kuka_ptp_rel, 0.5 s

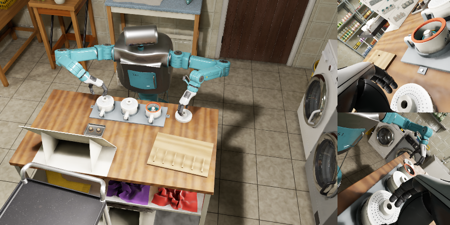R joints 130 52 -85 95 131 -83 -47, 524 -191 125, 0 0 -100, -10 100 0, 46, tips 15 16 124, 21 77 125, 4 77 125. L joints 116 84 -74 123 91 -70 16, 517 329 59, 0 0 -100, -91 42 0, 52, tips 15 -13 124, 21 -80 125, 4 -81 125. Torso joints 85. Base. Camera 1863 406 1418, -69 -9 -72, -15 99 2

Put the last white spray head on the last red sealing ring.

R: PTP_REL {A1 3.31, A2 8.26, A3 -0.45, A4 7.75, A5 -6.83, A6 5.19, A7 18.03}
R: GRIP(45.8)
L: PTP_REL {A1 -0.06, A2 0.04, A3 -0.04, A4 0.03, A5 -0.05, A6 0.08, A7 -0.02}
L: GRIP(52.5)
